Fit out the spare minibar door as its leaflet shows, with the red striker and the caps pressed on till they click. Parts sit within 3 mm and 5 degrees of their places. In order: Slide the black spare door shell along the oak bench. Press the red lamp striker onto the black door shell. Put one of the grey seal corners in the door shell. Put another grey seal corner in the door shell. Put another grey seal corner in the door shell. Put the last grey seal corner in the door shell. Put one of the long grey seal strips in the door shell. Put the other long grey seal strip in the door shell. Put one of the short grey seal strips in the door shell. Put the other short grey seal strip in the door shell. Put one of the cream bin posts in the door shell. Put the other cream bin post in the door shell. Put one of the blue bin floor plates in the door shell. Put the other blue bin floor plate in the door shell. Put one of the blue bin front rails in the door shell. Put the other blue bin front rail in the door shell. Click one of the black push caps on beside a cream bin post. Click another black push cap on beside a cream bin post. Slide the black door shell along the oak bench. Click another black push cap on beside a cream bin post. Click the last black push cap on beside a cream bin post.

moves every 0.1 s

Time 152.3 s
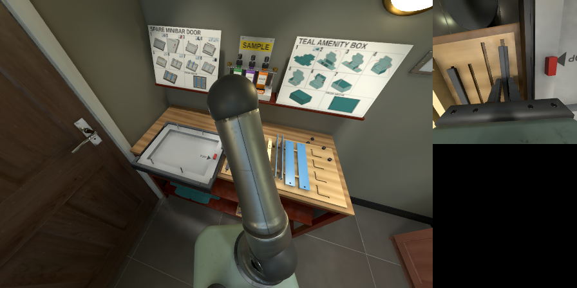C549 R522672369500600500407500536015e508543312

hold
R500500500500500500484
hold
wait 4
R500499500
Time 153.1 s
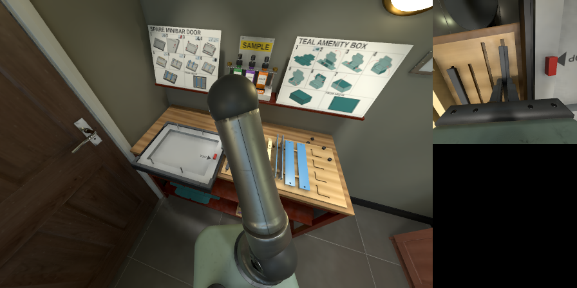C549 R522672369500600500407500536010e508543312

R500493500
R499486500
R497478500500499500500
R493472499500498499500
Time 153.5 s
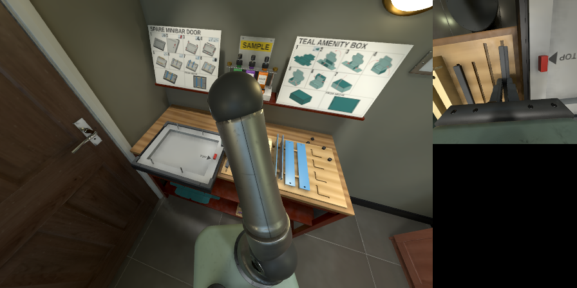C549 R521666369500600500407500536010e509541308

R478467498499495496500
R463465497497492492500
R451472496496488488500
R445481496497485486500
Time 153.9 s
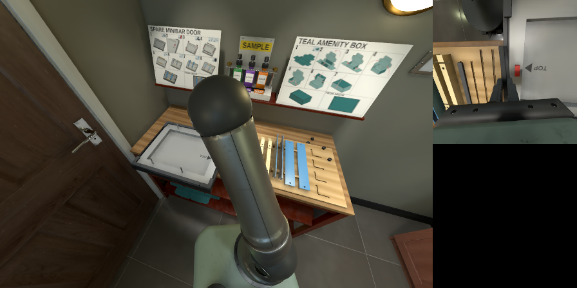C549 R503651367514599497403514521010e502538298

R442488496498483484500e459514485
R440491496498482483500e456520486
R440494497500481482500e456524487
R441497498501480482500e457526488
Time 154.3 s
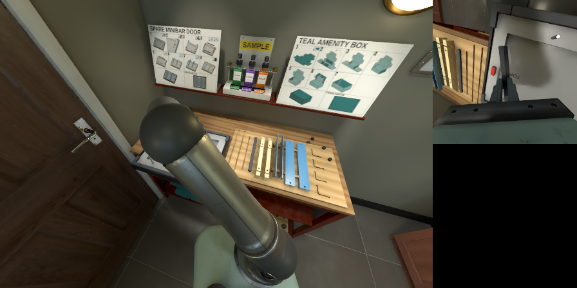C549 R477647366540592503409540493010e483545292

R441500498502481483500e458530488
R440503499503481483500
R440506499505482484500
R442511499505484486500
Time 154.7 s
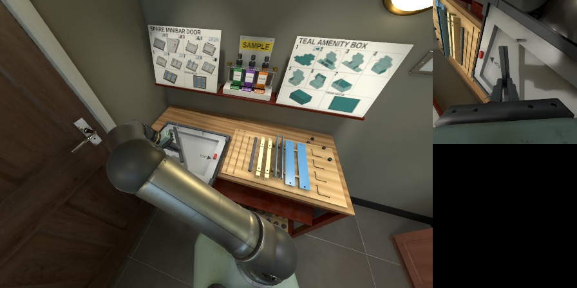C549 R450648365559578522427563473010e465561287

R450519499505487490500
R460526499504491493500
R474528500502495496500
R487527501501497498500
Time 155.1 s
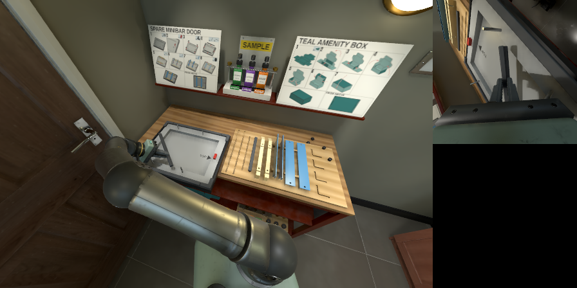C549 R435659365563571532438571467010e454578286

R496521501
R499514500
R500506500
hold
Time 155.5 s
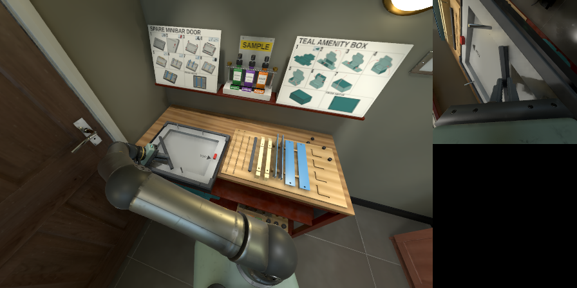C549 R434665365563570533438571467010e452582286

R500500500
hold
R501500500500500500510
hold
hold
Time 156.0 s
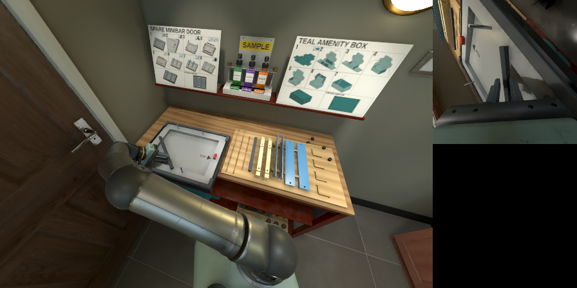C549 R434665365563570533438571467020e452582286

hold
hold
R499499500
R498498499
R497497498
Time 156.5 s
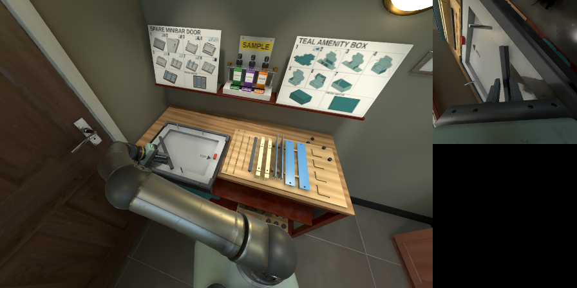C549 R434664365563570533438571467020e452582286

R497495498
R500490499498500503500
R503486500496500508500
R507489500492500515500
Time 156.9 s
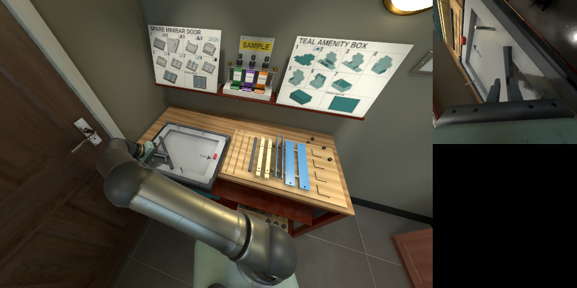C549 R433661364560573532435568466020e455576287

R507495499489500521509
R507498498487500525500
R506499497486500527500e538461518
R506500497485500527500
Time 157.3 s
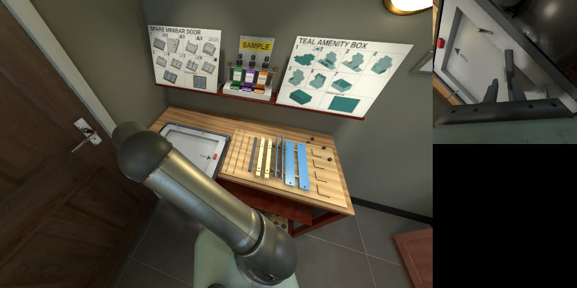C549 R437659363527595515416531456029e469559293

R505500497485500527500
R505500498485500527500
R505499498485500527500
R505499498485500527500
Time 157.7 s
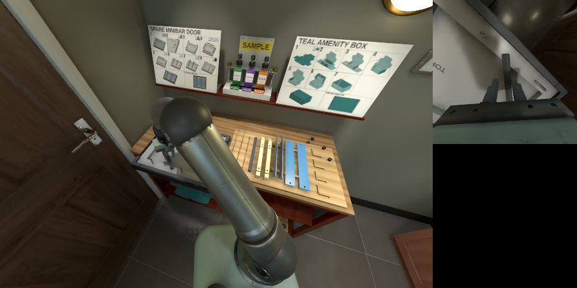C549 R439659362487599493413485454029e489549305

R505498498486500527500
R506498498487500525500
R506499499488500523500
R506501499489500519500
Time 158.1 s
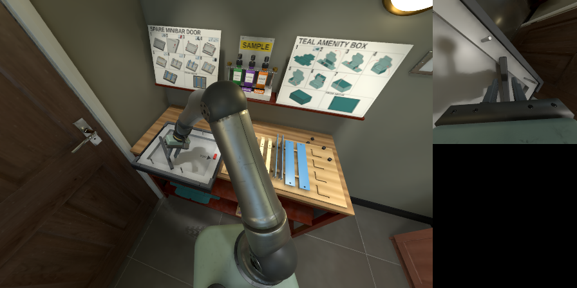C549 R441658361452584475426446460029e506549319

R506501499491500515500
R504503499494500511500
R502505500497500507500e506508510
R501504500
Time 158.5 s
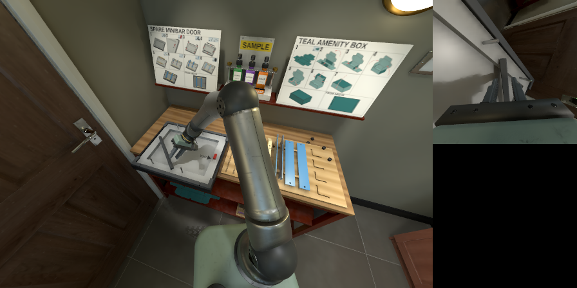C549 R443659361438572468437430466029e513553326

hold
hold
hold
hold
R495506497499500500500
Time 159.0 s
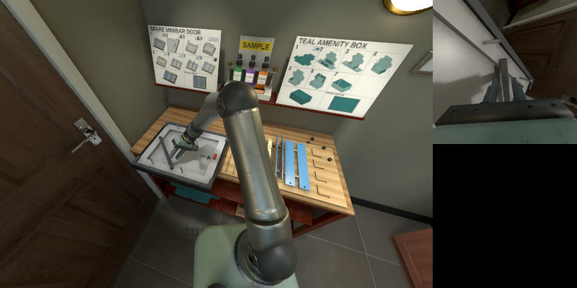C549 R443660361438571468437430466029e513553326

R489512493
R488514493
R490512494
R493508496
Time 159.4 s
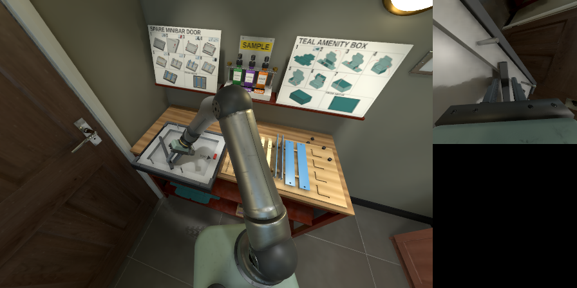C549 R438665358438571467437430467029e510556328

R495505498500500500494
R498502499
hold
R500500500
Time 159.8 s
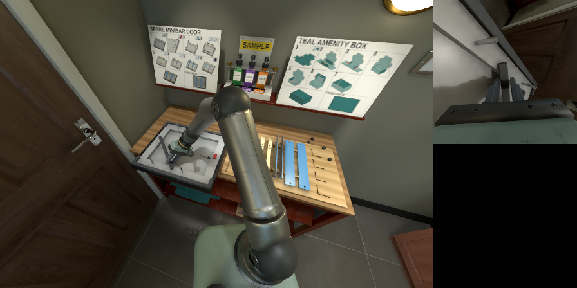C549 R438666358438571467437430467023e509557328

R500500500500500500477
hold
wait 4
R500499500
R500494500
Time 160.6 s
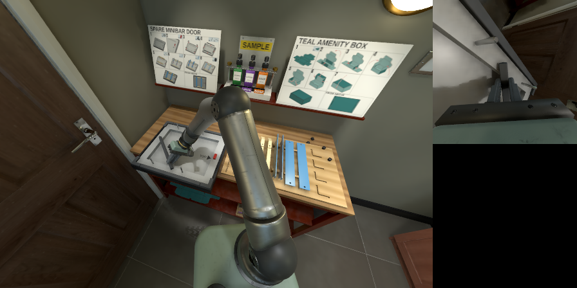C549 R438666358438571467437430467016e510557328

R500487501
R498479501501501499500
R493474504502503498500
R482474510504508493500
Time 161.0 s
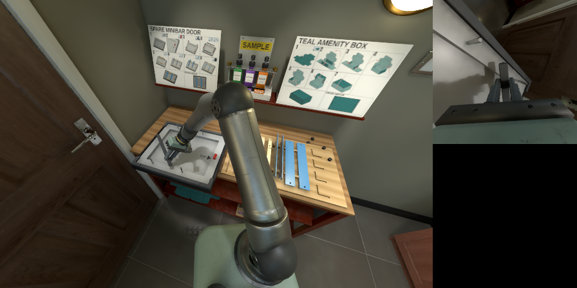C549 R437659358438572468436431467018e510552323

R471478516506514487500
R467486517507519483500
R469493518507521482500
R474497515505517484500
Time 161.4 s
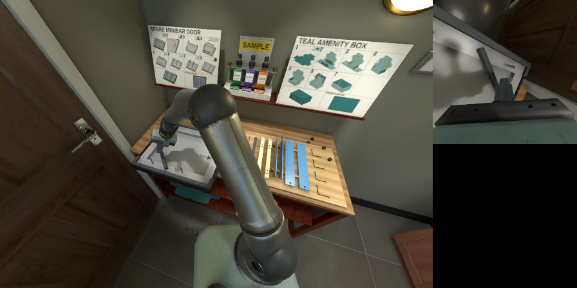C549 R423651366452587491414452482000e496549311

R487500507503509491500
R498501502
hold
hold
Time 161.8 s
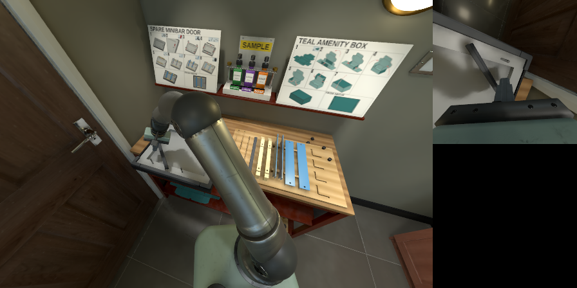C549 R420651368459591497410459488000e490550308

R500494500500500500540
R500488500500500500540
R500488500500500500540
R500491500500500500520
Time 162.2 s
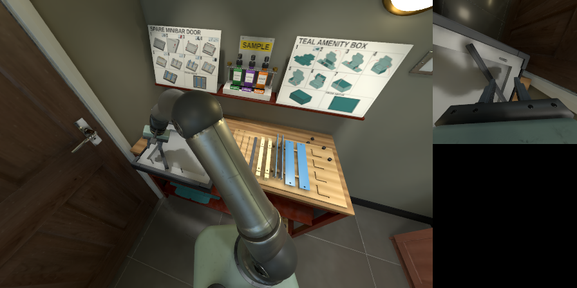C549 R420647368459591497410459488040e491548307

R500495500
hold
hold
hold
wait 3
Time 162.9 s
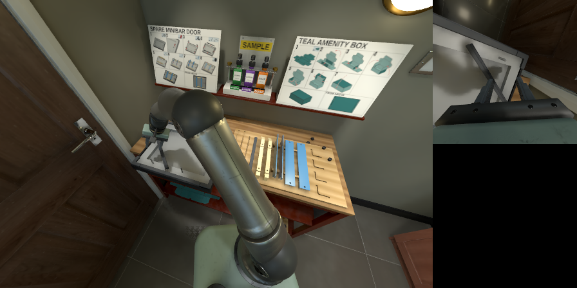C549 R420646368459591497410459488050e491548307

R501494499500499498500
R503490499500497496472
R507493498501493491500
R511499497502489486500
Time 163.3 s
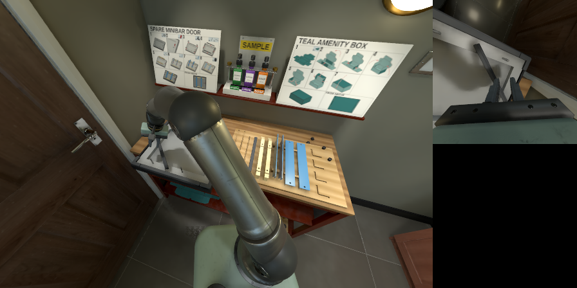C549 R422643367469595495407468480022e490548305

R511502496504486483500
R512504498505485482500
R511512498505487483500
R510520498504490487500
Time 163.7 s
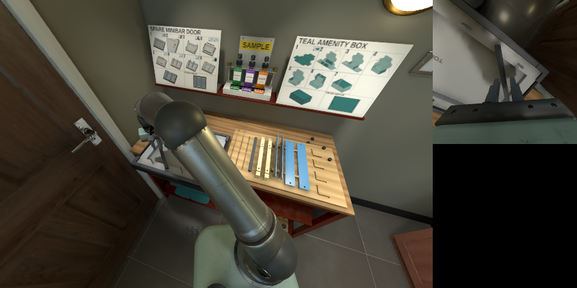C549 R427647366494600498409494460022e483551303

R506523499503493492500
R503524499502497496500
R501519499
R501512500
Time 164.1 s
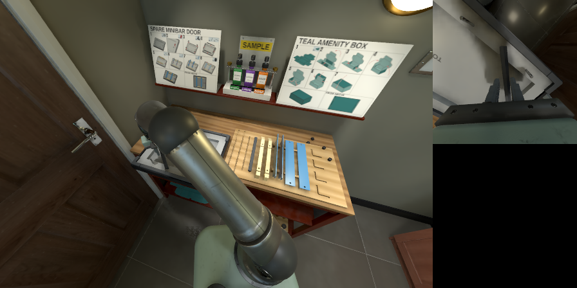C549 R429655366500600500410500456022e479555303

hold
R500502500500499500500
hold
R500500500
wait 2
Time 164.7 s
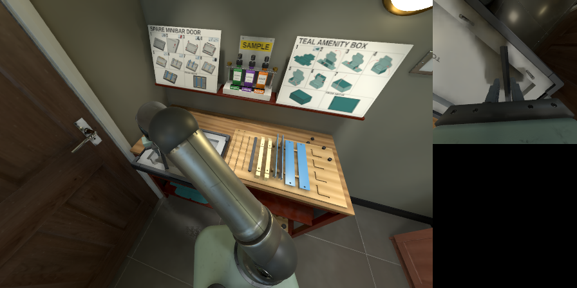C549 R429657366500600500411500455022e479555304

hold
R500508500
R499515500
R500517500
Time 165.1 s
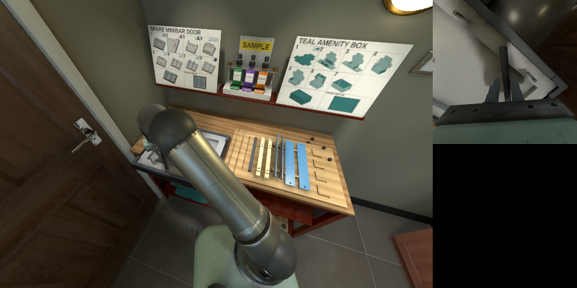C549 R429661366500600500411500455022e478557304

R500514500
R500509500
R500506500500501500494
R500503500
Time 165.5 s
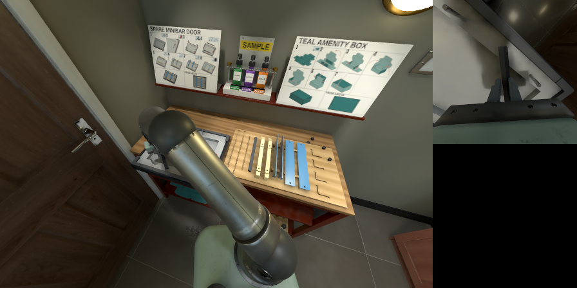C549 R429665366500600500410500456016e477559306

R500501501500500500484
hold
R500500500
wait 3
R500499500
R500494500
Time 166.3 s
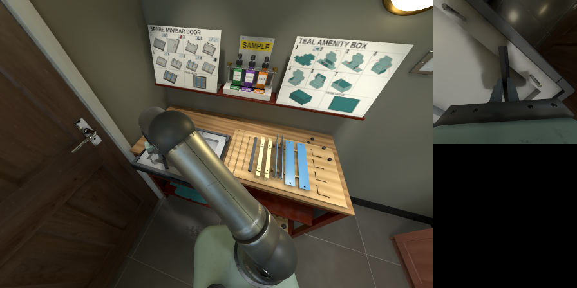C549 R429665366500600500410500456010e477559306

R500488500500500499500
R502489499502499495500
R503494498505498490500
R505497497509496484500
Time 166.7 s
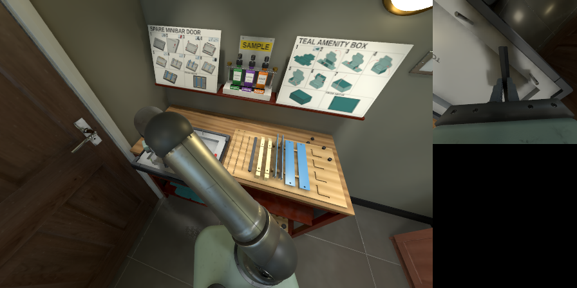C549 R429661366508600503411508454010e475558302

R507498497512495479500
R507498498514495476500e469518470
R507498498515495476500e467523470
R506498498514495478500
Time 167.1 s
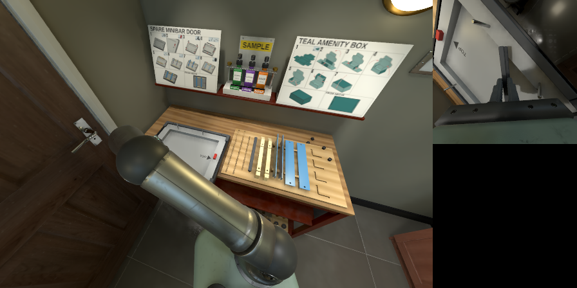C549 R433660364539589524424546453010e463565291

R506500498513496480500
R504505498510497484500
R503509498508497489500
R503511499505498494500
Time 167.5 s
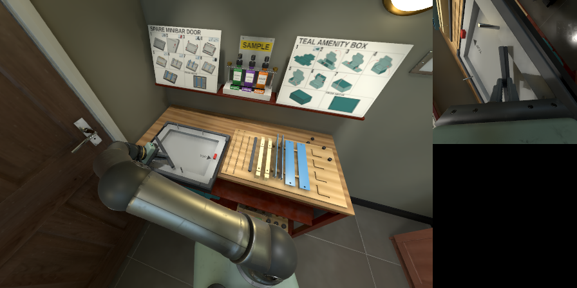C549 R434661364556573538439568458010e454574283

R501511499501500498500
R500507500
hold
hold
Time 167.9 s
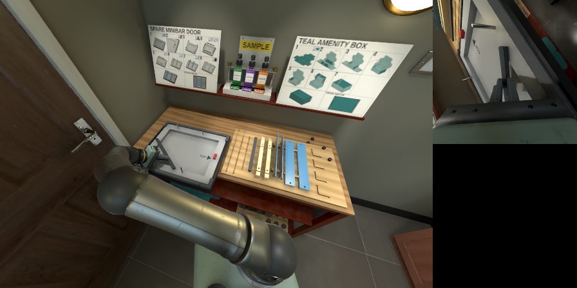C549 R435665363558570540442571460010e453577282

hold
R500500500500500500510
hold
hold
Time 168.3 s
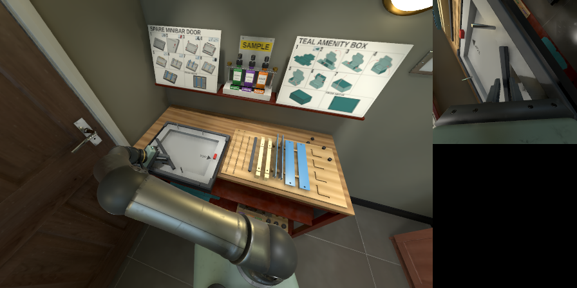C549 R435665363558571540442571460020e453577282

hold
hold
R500499500
R499498499
R497497498
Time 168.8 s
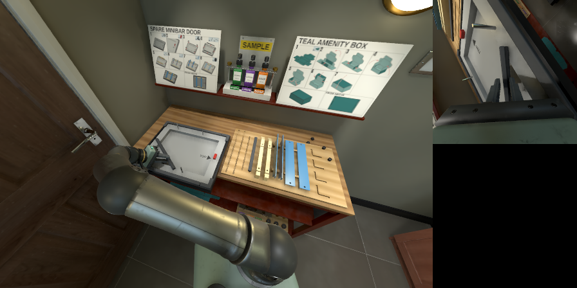C549 R435664363558570540442571460020e453577282

R497496498
R499494500498500504500
R502492502495501509500
R505495503491501515500
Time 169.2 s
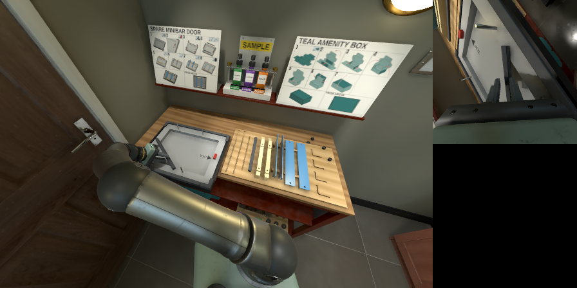C549 R434662363554576537437565458020e456572284

R505499503488501521509
R505500503487502525500
R504501503486502526500
R503501502486502527500
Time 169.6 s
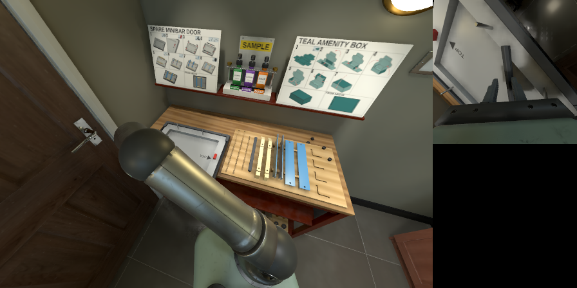C549 R436662364524595520419531450029e471557294

R503500502486501528500
R503499502486500528500
R502499503486500528500
R502498503487500528500
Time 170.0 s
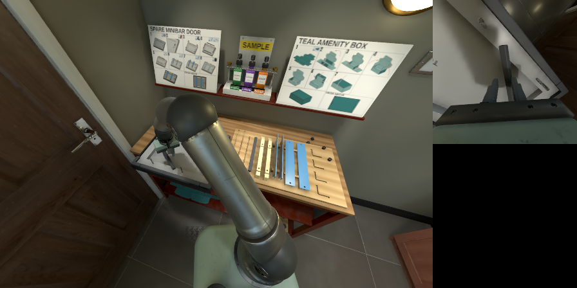C549 R437662365482598499415484449029e491549308

R503497503487500528500
R503497503488500526500e545506534
R504497503490499523500
R503497503492499520500
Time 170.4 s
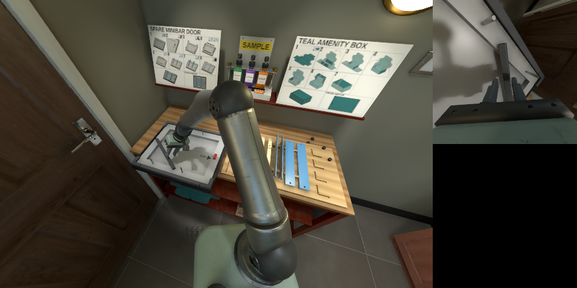C549 R439660367447583484429446455029e511551323

R504498503493499516500
R503499502495499511500
R502499501497500507500
R501499501498500504500
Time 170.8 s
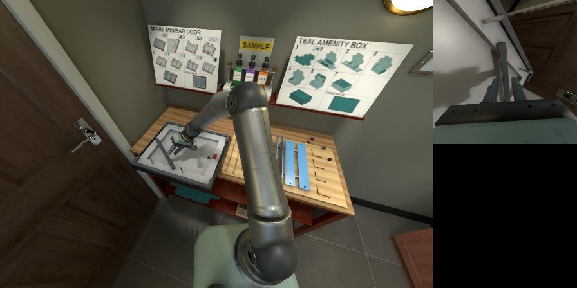C549 R440659368433571478441431459029e520555330

hold
hold
hold
hold
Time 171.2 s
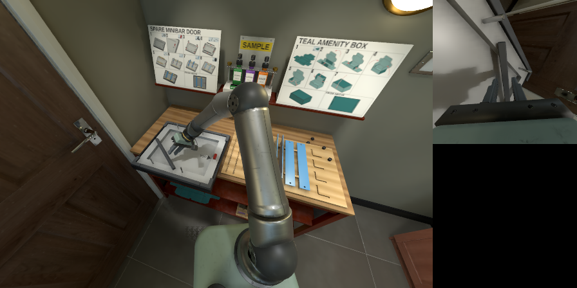C549 R440659368432570477442430459029e521556330

R495506496
R489512492
R488514492
R490511493
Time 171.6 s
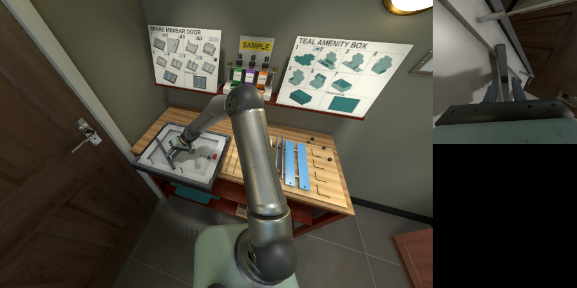C549 R436664365432570477442430459029e519558332

R494508495
R496506497
hold
hold
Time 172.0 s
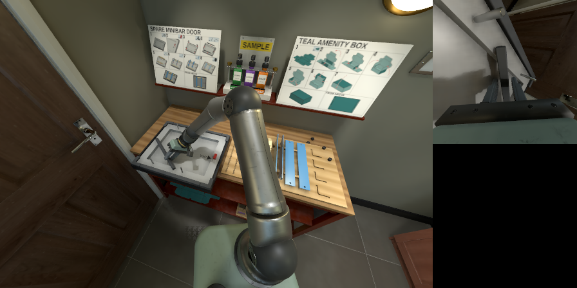C549 R434666364432570477442430460029e518559333

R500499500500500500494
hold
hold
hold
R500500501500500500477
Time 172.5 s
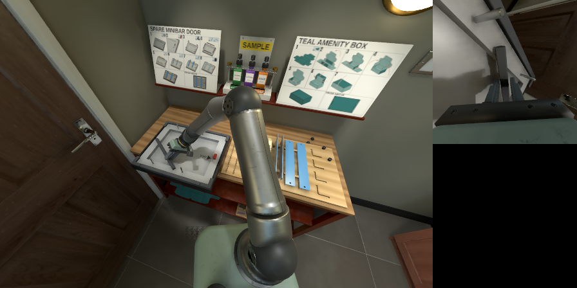C549 R434666364432570477442430460023e518559333

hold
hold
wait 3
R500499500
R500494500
